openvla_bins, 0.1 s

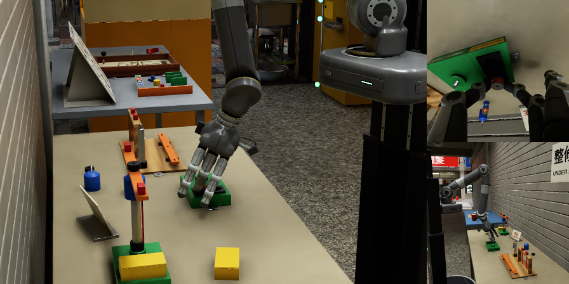R -35 104 1811, -39 86 32, -13 30 -95, 23, tips 0 -25 176, 30 103 173, 0 21 177, -30 95 177. Base. Camera 714, -1 -95 -31

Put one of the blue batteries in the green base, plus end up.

128 128 128 128 128 128 73 128 126 128 128 133 124 128 130 128 128 134 125 128 128 128
